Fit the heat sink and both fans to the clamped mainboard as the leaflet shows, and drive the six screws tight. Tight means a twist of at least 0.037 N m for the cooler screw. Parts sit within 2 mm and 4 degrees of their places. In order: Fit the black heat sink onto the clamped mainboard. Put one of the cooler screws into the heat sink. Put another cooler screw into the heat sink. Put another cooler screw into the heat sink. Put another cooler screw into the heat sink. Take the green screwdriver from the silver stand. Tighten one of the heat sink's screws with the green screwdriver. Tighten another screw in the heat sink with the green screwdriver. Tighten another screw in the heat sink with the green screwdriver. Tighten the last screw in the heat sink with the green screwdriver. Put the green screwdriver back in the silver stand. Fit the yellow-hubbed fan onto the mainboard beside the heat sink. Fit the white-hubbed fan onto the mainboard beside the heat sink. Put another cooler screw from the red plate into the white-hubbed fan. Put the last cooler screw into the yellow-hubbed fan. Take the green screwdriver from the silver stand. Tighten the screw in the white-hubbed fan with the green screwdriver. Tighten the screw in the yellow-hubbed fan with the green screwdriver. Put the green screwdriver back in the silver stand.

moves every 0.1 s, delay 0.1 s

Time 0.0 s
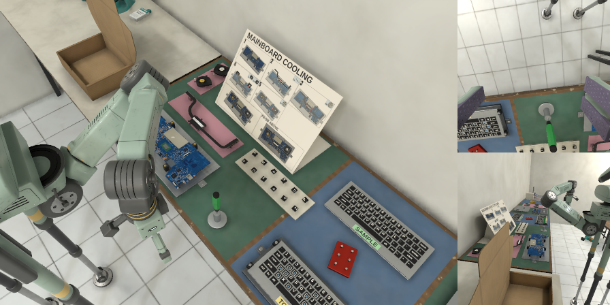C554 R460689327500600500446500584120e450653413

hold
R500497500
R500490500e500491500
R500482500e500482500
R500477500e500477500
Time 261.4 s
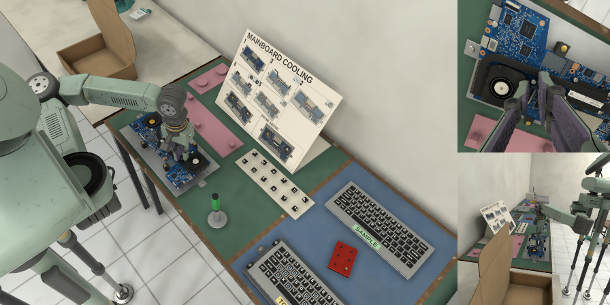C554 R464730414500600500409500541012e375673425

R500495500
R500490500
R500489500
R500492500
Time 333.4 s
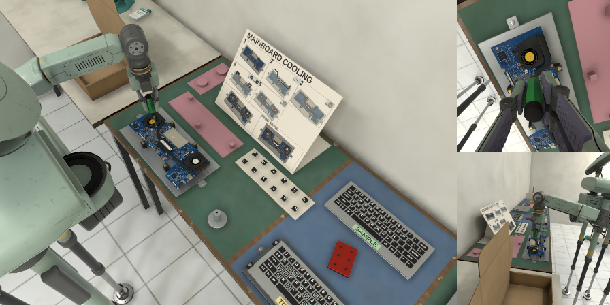C554 R438707448500600500599500512020e358662409

R501501500499563500500e500500500
R501501500499563500500
R501501500499563500500e500499500
R501501500499563499500e499501500
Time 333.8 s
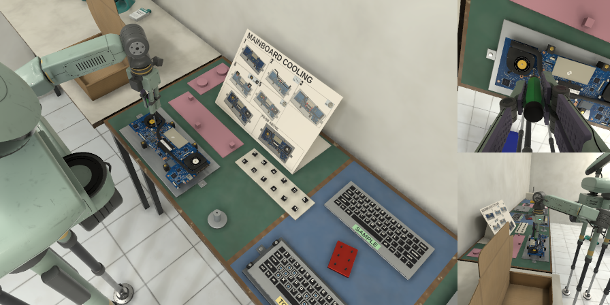C554 R438707448499600500573501432020e359663410

R500501499499563499500e499494497
R501501499500562500500
R501501499500561500500e499499499
R501501499500561500500e500501500
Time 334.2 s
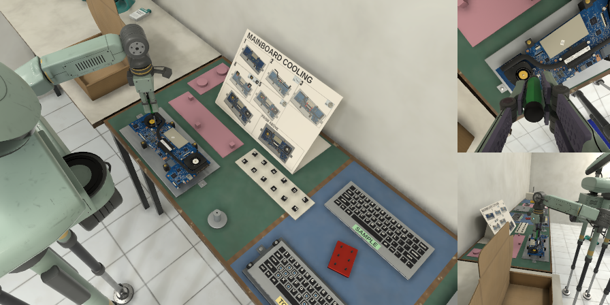C554 R439707448500600500494500400020e359662410

R500501499499562500500e499499499
R500501499500563500500e500501500
R499501499500563500500e499499499
R499501499500562500500e499500499
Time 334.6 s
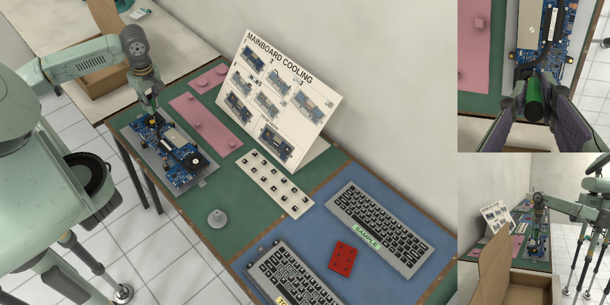C554 R439707448500600500420500440020e358662409

R499501500499562500500e500503501
R500501500500557500500e500498499
R500498500500536500500
R500496500500508500500
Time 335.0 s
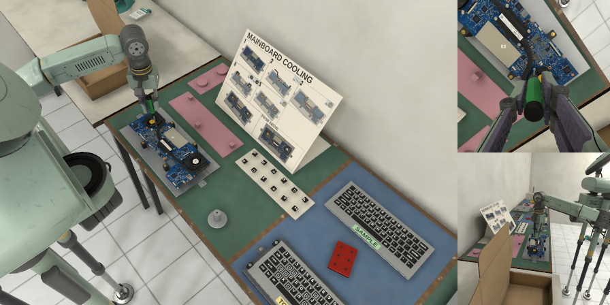C554 R438707447500600500402500517020e358661409

R500496500500475500500e501486495
R501498501500452500500e501484494
R501500500500440500500
R501500501500440500500
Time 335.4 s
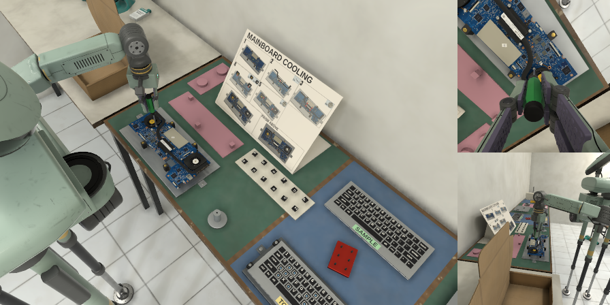C554 R439706448500600500403500477020e359656407

R500500501500439500500e501491497
R500499501500438500500e500495498
R500500501500438500500e500502501
R499500501500438500500e501497499
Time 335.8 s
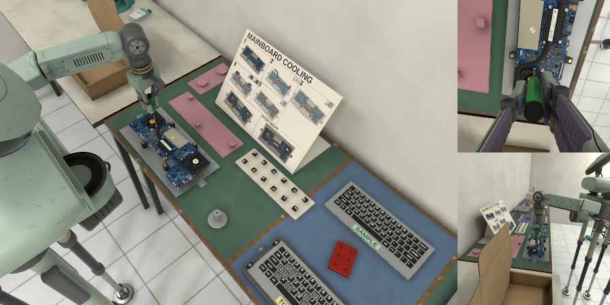C554 R439706448500600500454500411020e359652406

R500500501500439500500e500502501
R499500501500438500500e500497498
R500500500500439500500e500501500
R499500500500438500500e500498499
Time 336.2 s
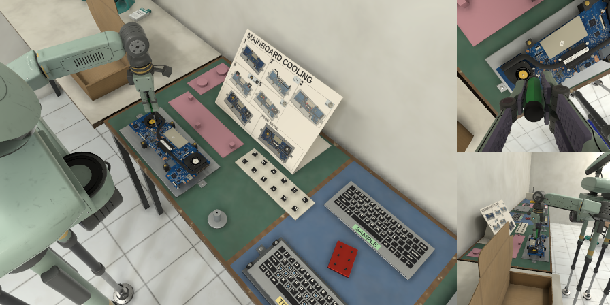C554 R439706448500600500537500407020e359652405

R499500500500438500500e499504501
R499500500500438500500e500498499
R499500500500439500500e500501500
R499499500500438501500e500495498
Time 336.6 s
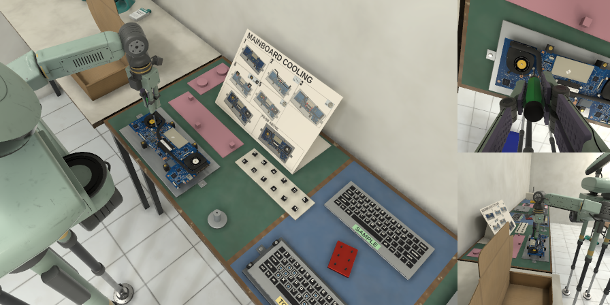C554 R438706448500600500595500467020e359652405

R499500499500438500500e499502500
R499500499500439500500e500499499
R500500499500438500500e500498498
R500500499500438500500e500501500
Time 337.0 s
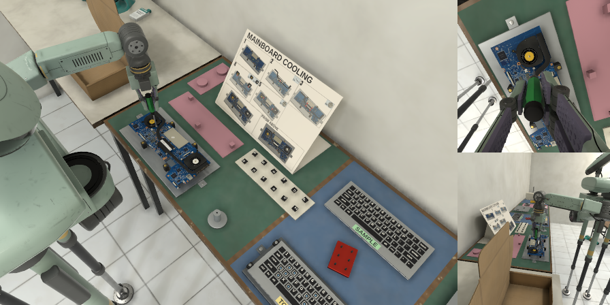C554 R438706448500600500586500551020e359652405

R500500499500438500500e500498499
R500500499500442500500e500502501
R500500500500463500500
R500500500500485500500
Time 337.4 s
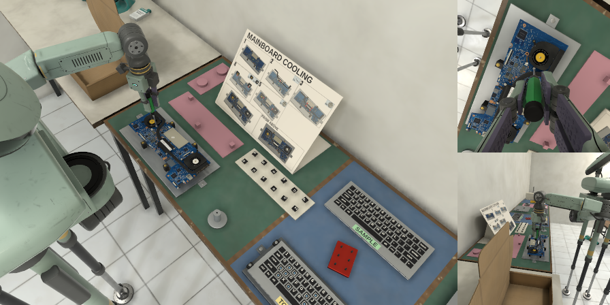C554 R438706448500600500521500598020e358652405

hold
hold
R500502500
R500504500500504500500
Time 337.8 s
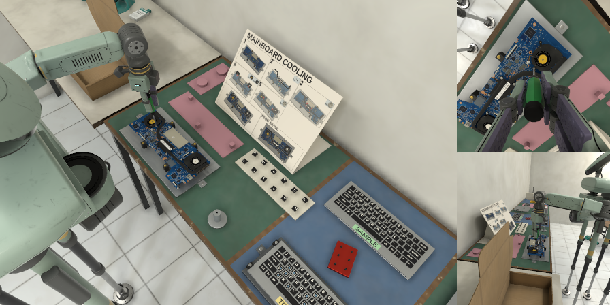C554 R438706448500600500516500599020e358652405

R500504500500524500500e499514506
R500502501500546500500e499522510
R500501501500560500500
R500501501500561500500
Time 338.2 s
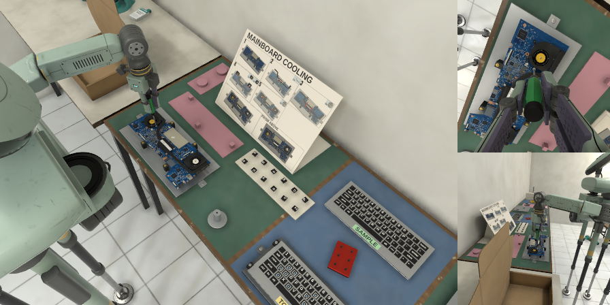C554 R438707448500600500554500584020e358659408

R501501501500563500500e501510505
R501501501500562500500e501506503
R501501501500562500500e501503502
R501501500500562500500e500502501
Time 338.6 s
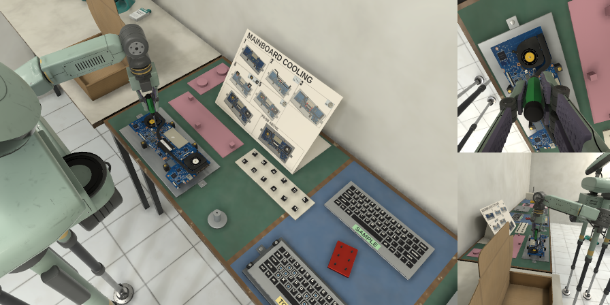C554 R438707448500600500599500511020e358662409

R501501500500561500500e501498500
R501501500500562500500e500498499
R501501500499562500500e499504501
R501501500499562500500e500499500
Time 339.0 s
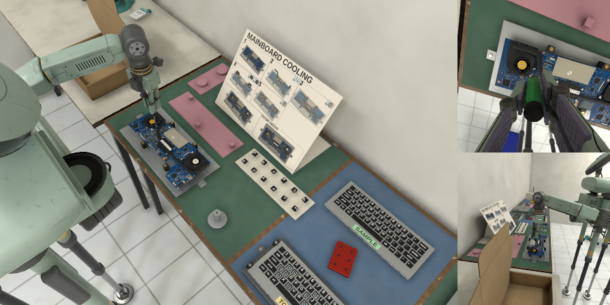C554 R438707448500600500573501431020e359662409

R501501499499563500500
R501501499500562500500e500498499
R501501499500563500500e499502500
R500501499499563500500e499499499
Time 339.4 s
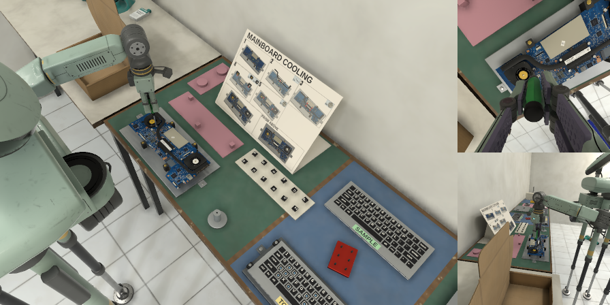C554 R439707448500600500494500400020e359662410

R500501499499562500500e499502500
R500501499499563500500e499497498
R500501499500562500500e499499499
R499501499500561500500e499503500
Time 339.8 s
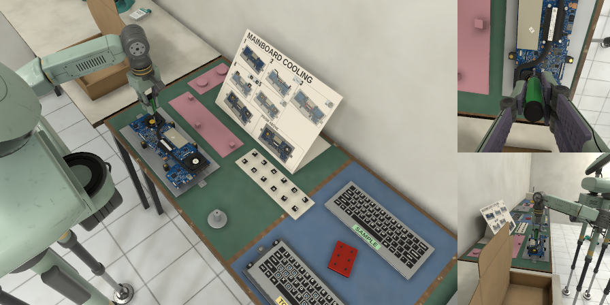C554 R439707448500600500419500441020e358662409

R499501499500561500500e499500499
R499501499500557500500
R499499500500534500500
R500496500500507500500
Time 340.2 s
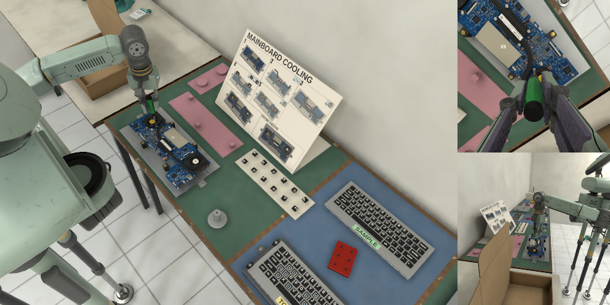C554 R438707447500600500402500518020e358664410

R500496501500475500500
R501498500500452500500e502478493
R501500501500441500500e501480493
R501500501500439500500
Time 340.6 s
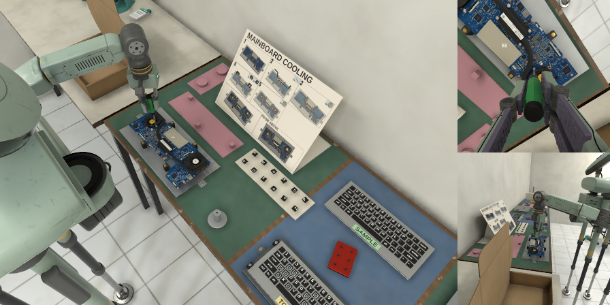C554 R439706447500600500403500477020e359657408

R501500501500438500500
R500499501500439500500e501490496
R500499501500439500500e500497498
R500500501500439500500e499502500
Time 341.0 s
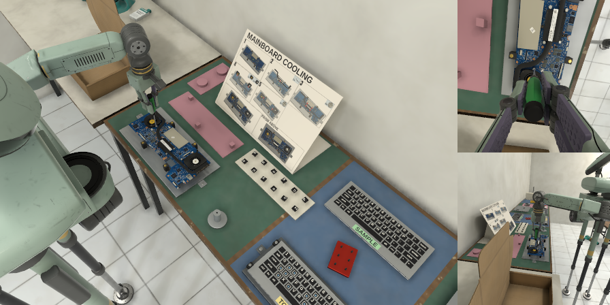C554 R439706448500600500454500411020e359653406

R499500501500438500500e500498499
R499500501501438500500e499501500
R499500501501438500500e499498498
R499500501500439500500e500501500
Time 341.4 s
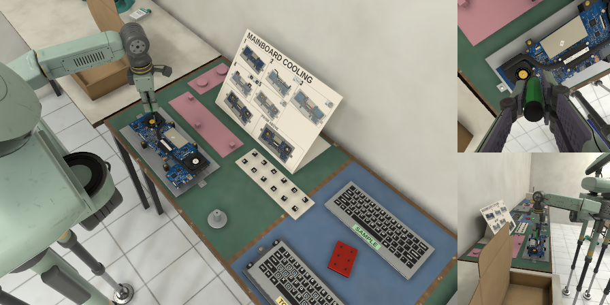C554 R439706448500600500537500407020e359653406

R499500500500439500500e500498499
R499500500500438500500e499504501
R499500500500439500500e500498499
R499500500500439500500e499502500
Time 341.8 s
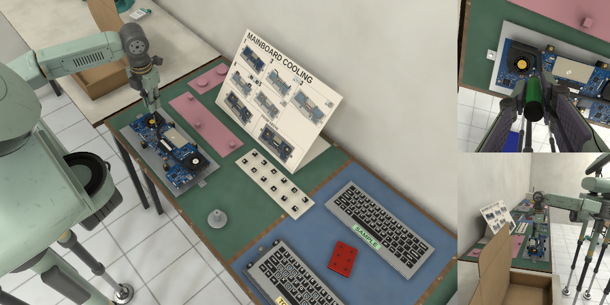C554 R438706448500600500595500469020e359653406

R499499499500440500500e500496498
R499500499500438500500e499502500
R499500499500438500500e501496498
R500500499500439500500e500497498
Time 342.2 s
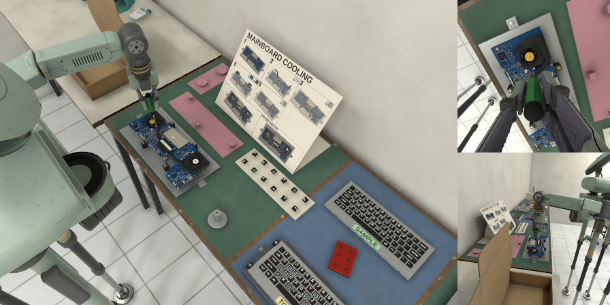C554 R438706448500600500586500551020e359652405

R500500499500438500500e500502501
R500500499500441500500e500500500
R500500499500463500500
R500500499500484500500
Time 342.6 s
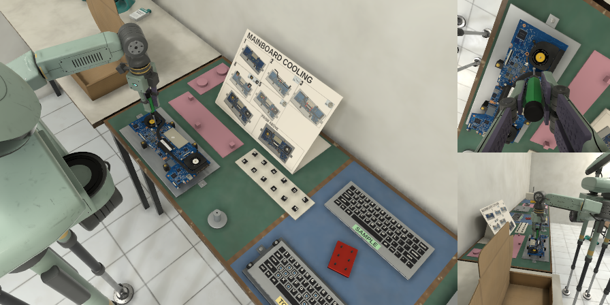C554 R438707448500600500521500598020e359651404

hold
R500500500
hold
R500502500
R500504500500504500500
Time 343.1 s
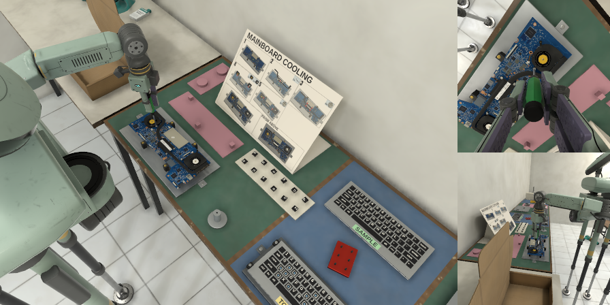C554 R438706448500600500516500599020e358651404

R500504501500524500500
R500502501500546500500
R500501501500559500500
R500501501500562500500
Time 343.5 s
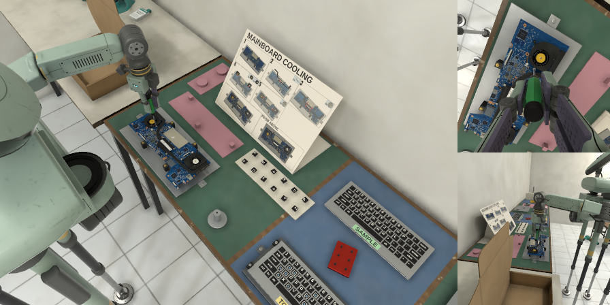C554 R438707448500600500554500584020e358657407

R501501501500563500500
R501501501500562500500e502509505
R501501501500562500500
R501501501500563500500e500499500
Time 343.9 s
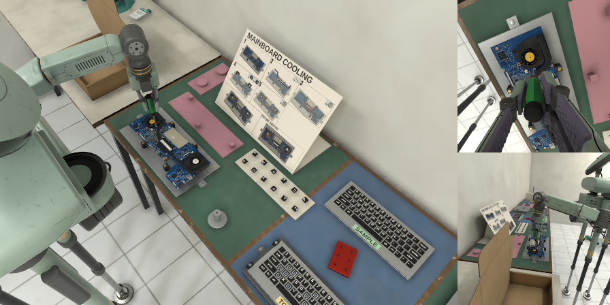C554 R438707448499600500599501512020e358662409

R501501501500563500500e500502501
R501501500499561500500e500499500
R501501500500563500500e500503501
R501501499500562500500e500503501
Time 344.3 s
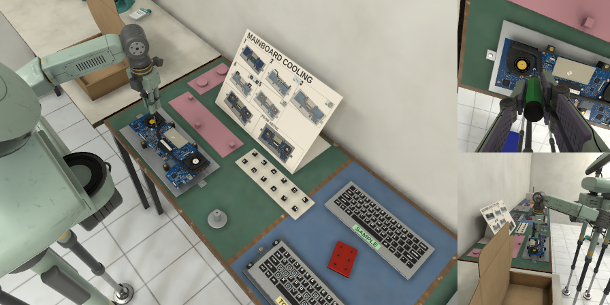C554 R438707448499600500573500431020e359662410

R501501499500562500500e500500500
R501501499499562500500e500499500
R500501499499562500500e500497499
R500501499499562500500e500504501
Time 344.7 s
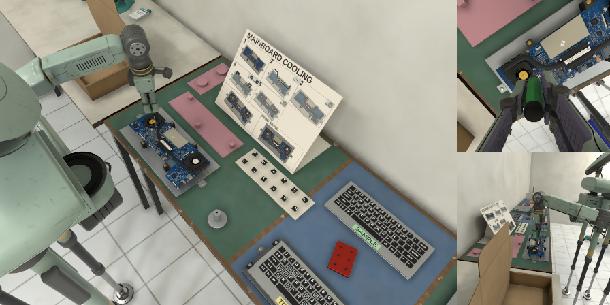C554 R439707448500600500494500400020e359662410

R500501499499562500500e500498499
R500501499500562500500
R500501499500563500500e499498499
R499501499500562500500e499500499
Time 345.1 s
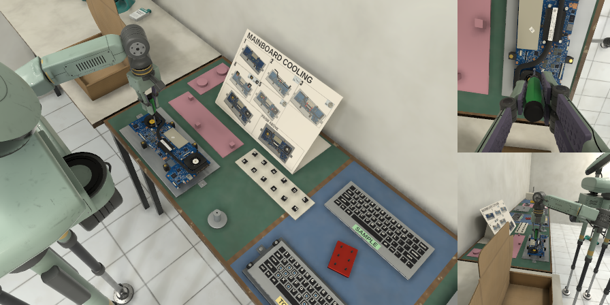C554 R439707448500600500419500441020e358663410

R499501499499561500500e499495497
R499501499500556500500e500499499
R499498500500535500500
R500496500500507500500
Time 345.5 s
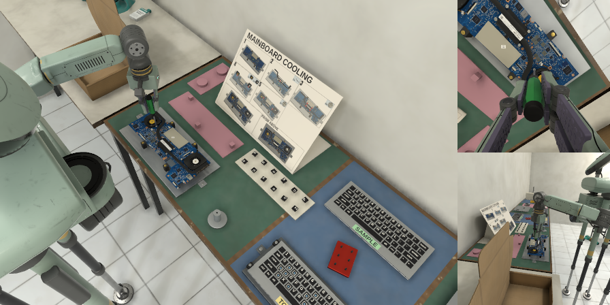C554 R438707447500600500402500518020e358662409

R501496501500475500500
R501498501500452501500
R501500501500442500500e501484494
R500500501500439500500
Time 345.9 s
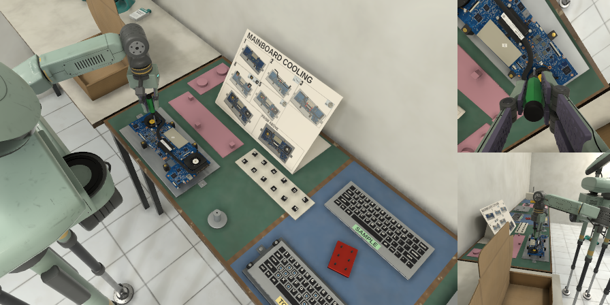C554 R439706447499600500403499477020e359656407

R500500501500439500500
R501499501500439500500e501494498
R500500501501438500500e500498499
R500500501501438500500e499503501
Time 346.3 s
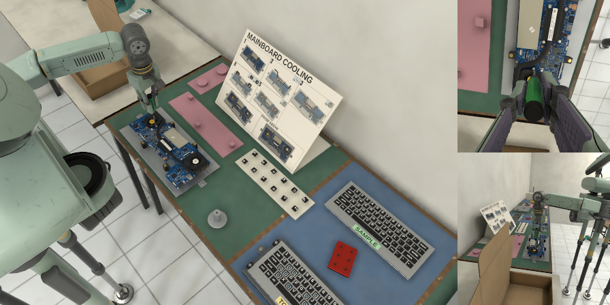C554 R439706448500600500454499411020e359653406

R499500501500439500500e500497498
R500500501500439500500e500502501
R499500501500439500500e499502500
R499500500500438500500e500502501
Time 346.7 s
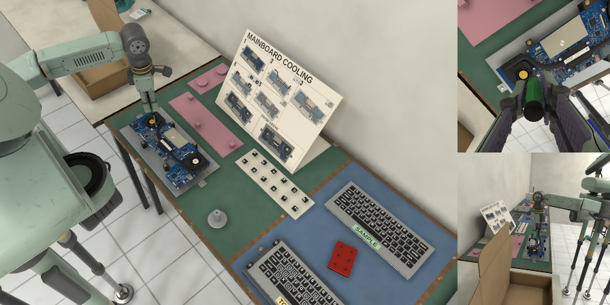C554 R439706448500600500537500407020e359653406

R499500500500439500500e499500499
R499500500500439500500e499500499
R499500500501438500500e500499499
R499500500500439500500e500499499
